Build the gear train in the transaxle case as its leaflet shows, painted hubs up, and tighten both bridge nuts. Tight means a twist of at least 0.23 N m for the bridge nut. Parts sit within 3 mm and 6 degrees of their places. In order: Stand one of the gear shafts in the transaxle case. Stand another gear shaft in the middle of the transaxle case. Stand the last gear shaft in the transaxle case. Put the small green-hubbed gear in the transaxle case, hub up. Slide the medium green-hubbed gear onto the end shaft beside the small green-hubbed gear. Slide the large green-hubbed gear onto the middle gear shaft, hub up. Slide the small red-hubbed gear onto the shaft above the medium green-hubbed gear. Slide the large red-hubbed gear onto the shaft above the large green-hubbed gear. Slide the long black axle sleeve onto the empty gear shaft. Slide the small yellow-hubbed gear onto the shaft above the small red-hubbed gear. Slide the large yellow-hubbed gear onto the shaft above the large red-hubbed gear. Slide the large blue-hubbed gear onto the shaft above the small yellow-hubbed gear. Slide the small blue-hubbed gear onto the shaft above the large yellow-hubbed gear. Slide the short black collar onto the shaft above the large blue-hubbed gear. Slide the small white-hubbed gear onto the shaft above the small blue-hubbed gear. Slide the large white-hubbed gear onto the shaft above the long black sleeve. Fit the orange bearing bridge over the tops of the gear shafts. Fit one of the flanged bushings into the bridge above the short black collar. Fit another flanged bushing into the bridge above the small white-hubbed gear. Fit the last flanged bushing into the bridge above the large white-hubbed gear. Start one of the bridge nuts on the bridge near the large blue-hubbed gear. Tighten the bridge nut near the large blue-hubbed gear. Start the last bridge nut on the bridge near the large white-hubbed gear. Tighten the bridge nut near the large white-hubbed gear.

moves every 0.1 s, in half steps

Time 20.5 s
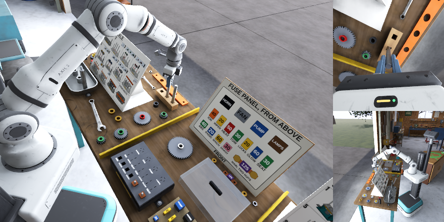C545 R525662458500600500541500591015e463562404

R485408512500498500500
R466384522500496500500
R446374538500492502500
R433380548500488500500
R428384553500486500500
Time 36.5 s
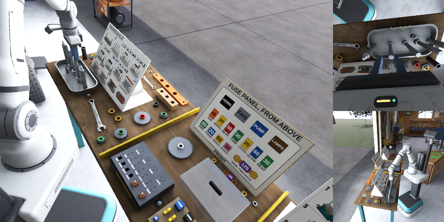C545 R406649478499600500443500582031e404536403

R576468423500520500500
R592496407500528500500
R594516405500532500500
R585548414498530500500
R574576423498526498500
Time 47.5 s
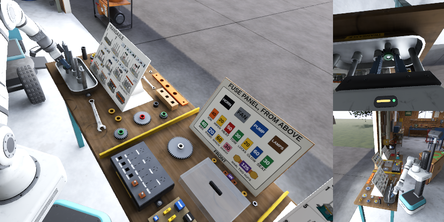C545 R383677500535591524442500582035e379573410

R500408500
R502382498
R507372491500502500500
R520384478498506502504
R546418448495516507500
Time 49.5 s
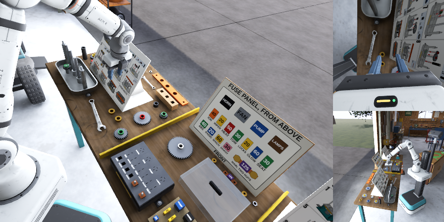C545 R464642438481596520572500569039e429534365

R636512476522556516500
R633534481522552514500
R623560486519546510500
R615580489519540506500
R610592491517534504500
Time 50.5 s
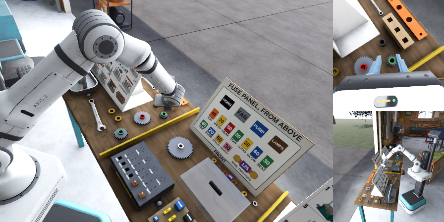C545 R520675430493582557599501511039e468561365

R508536501
hold
R498500500500500500500
hold
hold
hold
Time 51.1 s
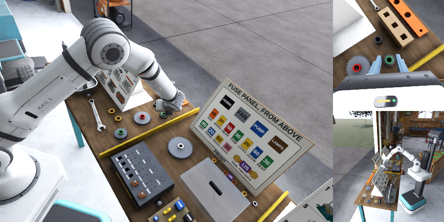C545 R521680430494582557599500511039e470564366

R500516502
R500532504
R500542502
R502536502
R502522498
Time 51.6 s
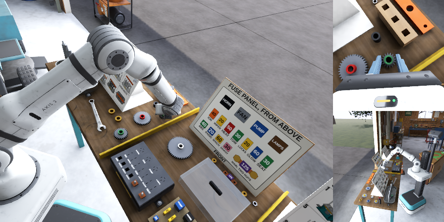C545 R521688431494582557599500511039e473568368

R500508500
hold
R498498500500500500461
hold
hold
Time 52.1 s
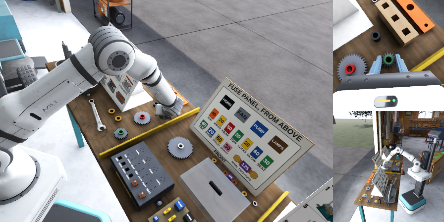C545 R521688431494582557599500511033e473569368

hold
R500500500
hold
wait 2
R500478498
R495452495
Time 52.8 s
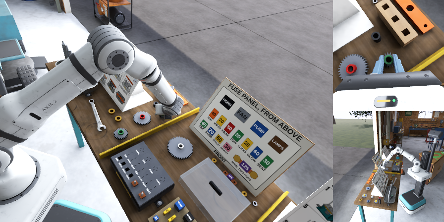C545 R521686431494582557599500511025e473568368

R479422474
R458408451500502500500
R441406428500504500500
R430412416500504500500
R425418410500506500500
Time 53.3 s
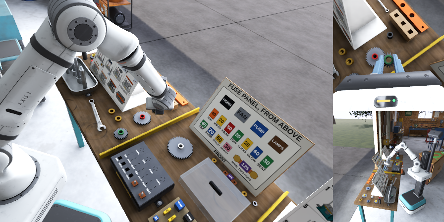C545 R508664416496582558600499508025e460548357

R423420410498506502500
R423420410498506502500
R423420410498504502500
R425422410500504500500
R428426414500504500500
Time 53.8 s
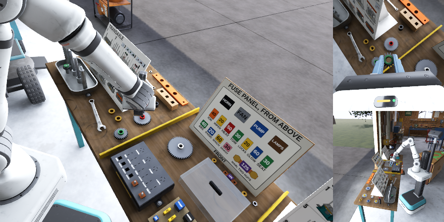C545 R489644394499582558600499503025e435529339

R440444431
R456464451498502502500
R479484474
hold
R500498500500500500500
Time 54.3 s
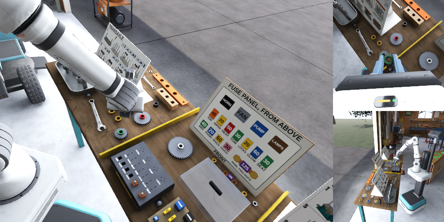C545 R482638385499582557600500501025e421523331

hold
hold
B502500503
B507500510
B515500523
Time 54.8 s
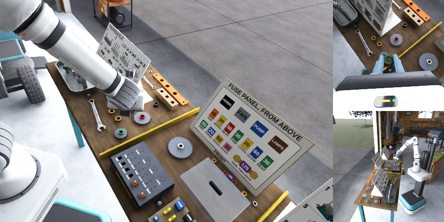C545 R481638387499582557600500502025e421523333

B523501538
R498502504 B530501553
B538502569
R498500502 B544503582
B549504594
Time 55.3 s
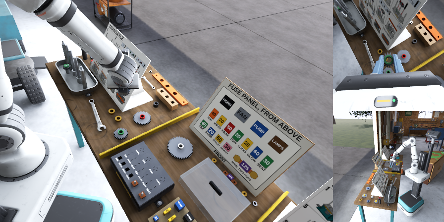C545 R472638417491582556599500516025e420523352

R498500504 B551504603
B555507613
B559510616
R489500507500498498500 B556507611
B553506611
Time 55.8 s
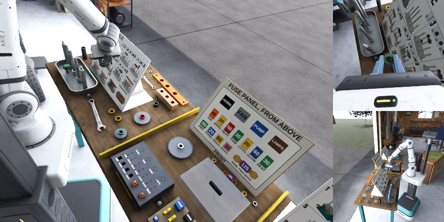C545 R442638462474582551589500546025e412523384

B555513595
R485500508 B550512579
R498500500500502500500 B540506564
B536510548
B530514528
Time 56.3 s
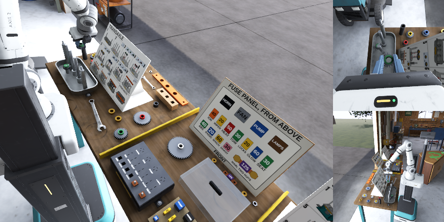C545 R405638493461582543574500567025e396523411

B521512523
R512498497 B512512514
R512498497 B506515497
B507515494
B516515494
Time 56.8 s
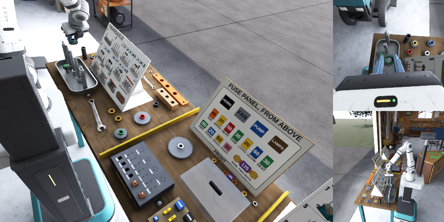C545 R396638500459582541570500571025e391523419

B527515491
B536513487
B540512484
B539512483
B533511482
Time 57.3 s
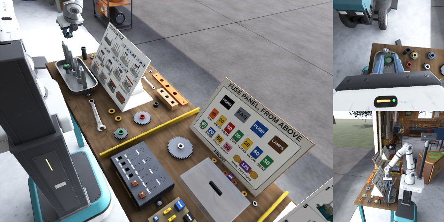C545 R385638517459582540569500572025e381523434

B524511482
B512511482
hold
hold
hold
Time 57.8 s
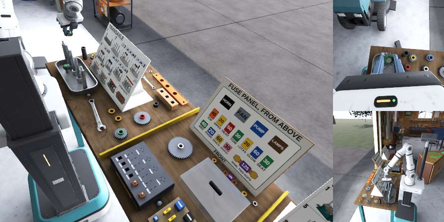C545 R385638520459582541571500571025e379523439

hold
hold
hold
hold
hold
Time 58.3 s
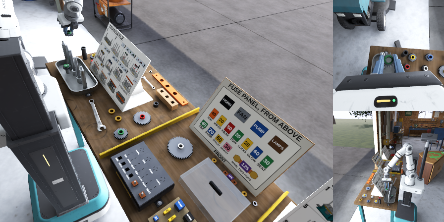C545 R385638520459582541571500571025e379523439

hold
R497498494500484500500 B500500500
R497496488500466500500
R494496483500440500500
R491494477500420500500
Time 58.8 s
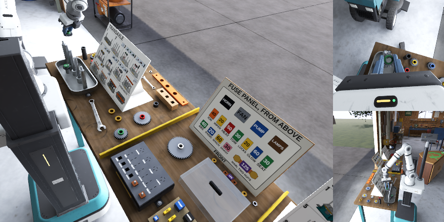C545 R384637517450582527547500588025e381524442

R493494473500408500500
R493494473500406500500
R495496472500404502500
R499496472500406500500
R501498474498416500500
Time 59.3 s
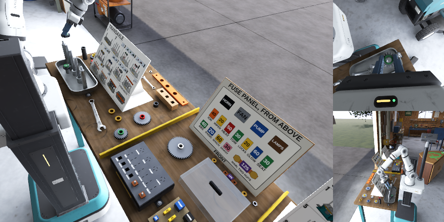C545 R383636510446582482468500595025e385529455

R501504478498430500500
R500522484500454500500
R501536492500476500500
R500528496500492500500
hold
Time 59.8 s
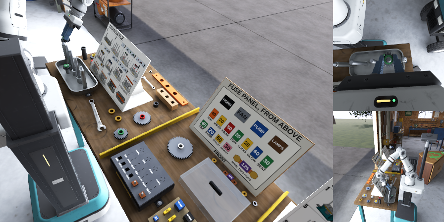C545 R383641508453582467442500581025e385532463

R500500500
hold
hold
hold
R498512496
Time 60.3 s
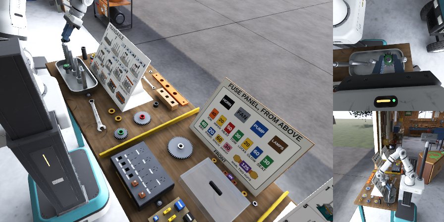C545 R383642507453582467442500582025e385532463

R495524495
R496532496
R498530498
R500534498
R502540500
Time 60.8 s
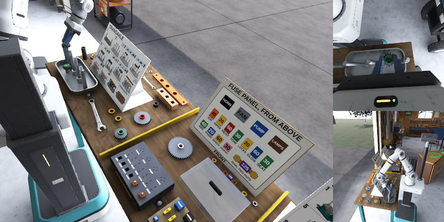C545 R383650507453582467442500582025e386534466

R500552500
R500564500
R500578498
R502584500
R500582500
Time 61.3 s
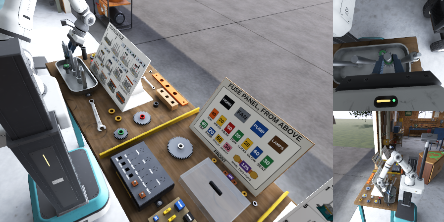C545 R383668507453582467442500582025e391542477

R500572500
R500552500
R502534500
hold
R500504498
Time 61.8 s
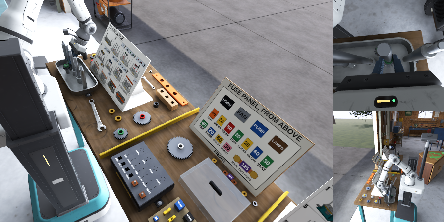C545 R383678507453582467442500582025e394549485

hold
hold
R500500500
hold
hold
hold
R500502500
hold
hold
R500500500
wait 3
R500500500500500500510
hold
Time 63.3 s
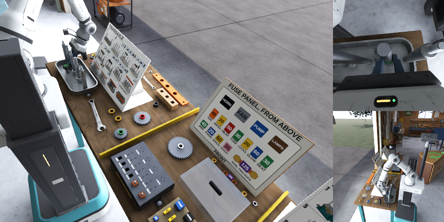C545 R383678507453582467442500582025e394549485

hold
hold
hold
hold
R500476500
R500448500
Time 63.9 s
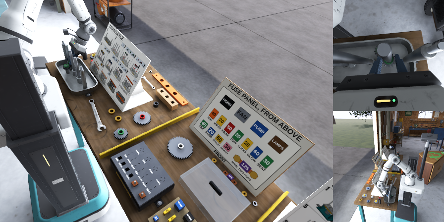C545 R383677507453582467442500582035e393549484

R500406500
R500378500
R505368493
R516380480500502500504
R541416451498506502500
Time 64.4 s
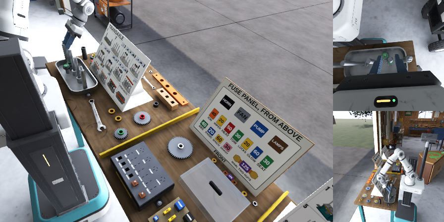C545 R384649505454582468443500582038e387534465

R565454420498512502500
R585484398498516500500
R590498389500520500500
R592506387500522500500
R592508387498524500500
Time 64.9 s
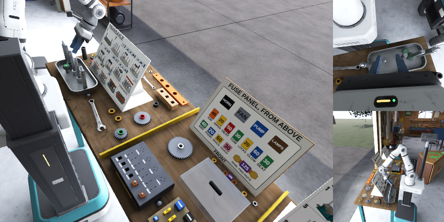C545 R403644481448582475455499590039e393528448

R592512389498526500500
R592518389498528498500
R590528389498528498500
R590536391498528498500
R588544393500528498500
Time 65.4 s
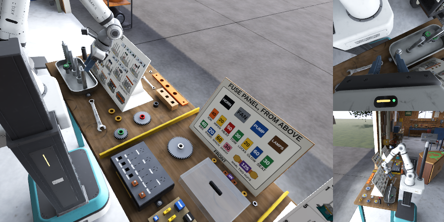C545 R425649453444582488479500598039e405529436

R588546393500528498500
R588546391498526498500
R590546391498526500500
R590548393498526500500
R588548393500524498500
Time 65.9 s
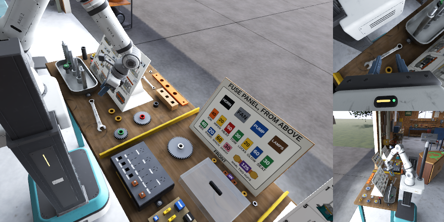C545 R447660426442581502502500600039e425538423

R588548393500522498500
R588548393498520498500
R585554398498516498500
R574558409500512498500
R549562438500508500500
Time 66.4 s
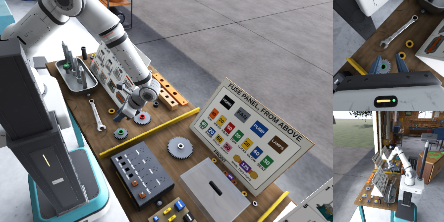C545 R468672401444582511518499598039e442554406

R524560467
R507540491
hold
R500502500
hold
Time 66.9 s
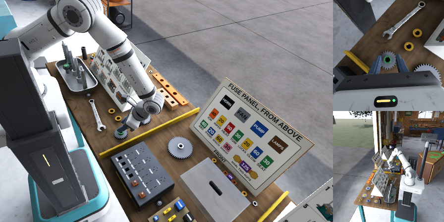C545 R471680397443582512520500598039e447561403

hold
R496516496
R491532493
R491542495
R498538498500500498500
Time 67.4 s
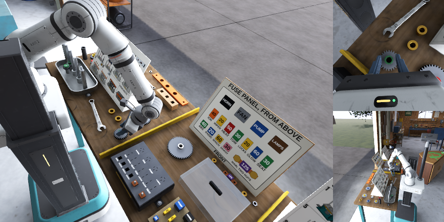C545 R470686396443582512520500598039e449563401

R498524500
hold
hold
R500500500500500500461
hold
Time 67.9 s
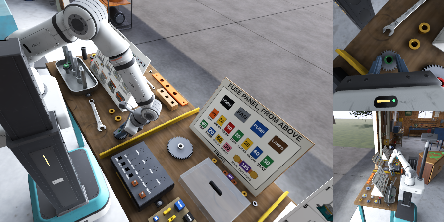C545 R470688396444582512520500598037e450565401

hold
hold
hold
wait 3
R498476502
R495452507
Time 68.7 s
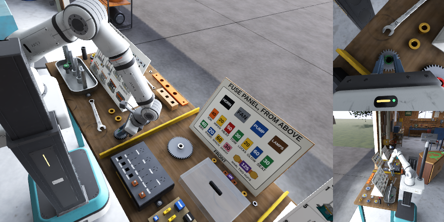C545 R470687396444582512520500598025e449564401

R481428524500496500500
R461420549500492500500
R442422573498488500500
R428432589500484500500
R421438596500480502500
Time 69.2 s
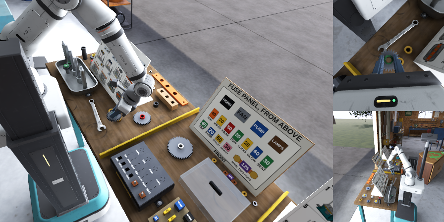C545 R459669409444583507512500599025e436547412

R419440598500478502500
R419440598500476502500
R419440598500474502500
R421440598502472502500
R421440598502472502500
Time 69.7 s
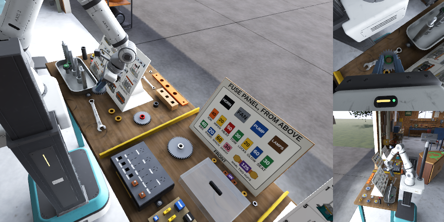C545 R439655434443582494490501600025e416533428

R421440598500472502500
R421444598500472500500
R421452600500470502500
R417460602502470502500
R416470606502472502500
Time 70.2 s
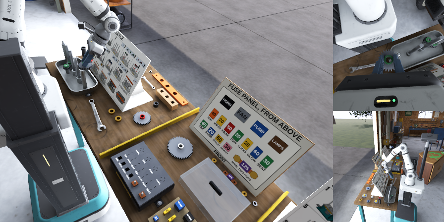C545 R419642459447582479465501594025e397526437

R414478607502474502500
R416482606500474502500
R416484608500476502500
R419488604500482502500
R428498593500486502500
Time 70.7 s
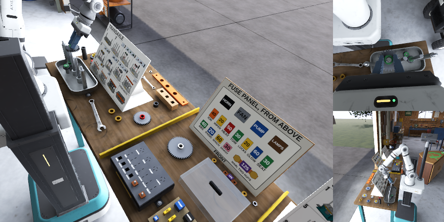C545 R398638485452582468446501584025e388527448

R451518564502492502500
R474532535502496502500
R492526515
R499510506500500500500
hold
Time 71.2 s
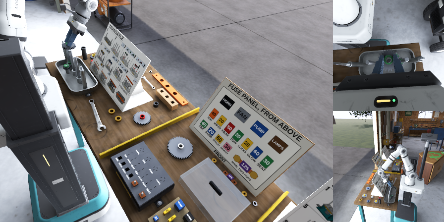C545 R391642495453582467442500582025e388529456

hold
hold
R500512500
R500524498
R500530498
R500528500
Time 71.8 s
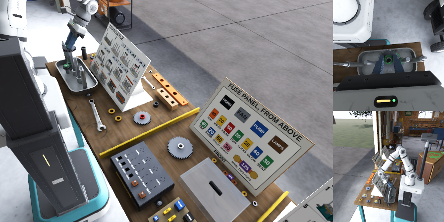C545 R391646494453582467442500582025e389531458

R500532500
R500540500
R500552500
R500564500
R502578500
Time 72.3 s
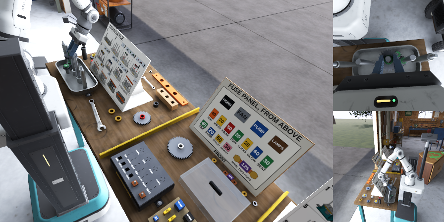C545 R391658494453582467442500582025e393536466

R502584500
R502580500
R500568500
R500548500
R500532500
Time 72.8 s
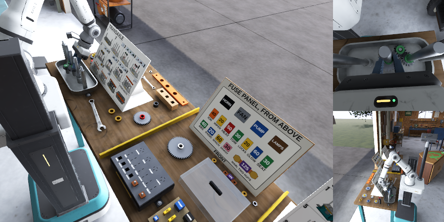C545 R391677495453582467442500582025e399546478

R500514500
R500504498
hold
hold
R500498500
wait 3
R500500500500500500510
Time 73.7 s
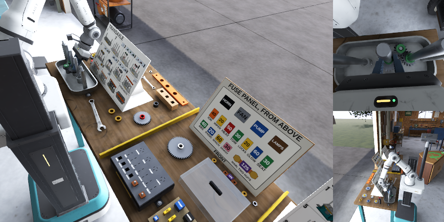C545 R391678495453582467442500582025e400547479

hold
hold
hold
hold
hold
R500478500
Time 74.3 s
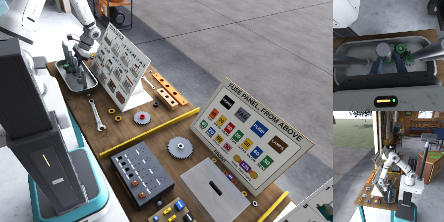C545 R391678495453582467442500582035e400547479

R500450498
R500408498
R500380500
R503368508500498500500
R508382519500492500504
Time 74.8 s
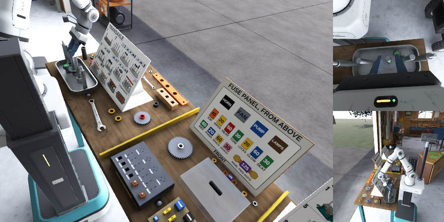C545 R392653495454583467441500581035e392534464

R522424554498474502500
R538470588498454502500
R551510613498434500500
R556534620500424500500
R551564611500430500500
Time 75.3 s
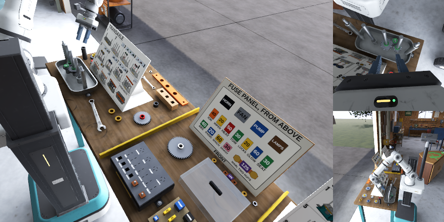C545 R403649519474582449411500545039e391543477

R543594594500446500500
R529620561500468500500
R514628531
R505610509502496500500
R502580502
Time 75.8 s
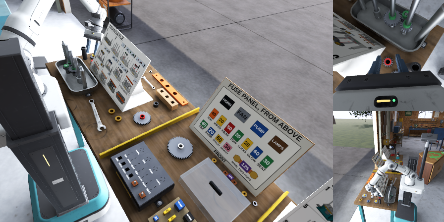C545 R408676530485582444404500526039e395564498

R500542500
R500516500
hold
R500500500
hold
R502508500
R508524501
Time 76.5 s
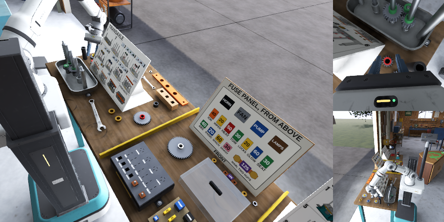C545 R409680530485582445404500526039e395568500

R510538501
R506542499
R500530500
hold
R500502500
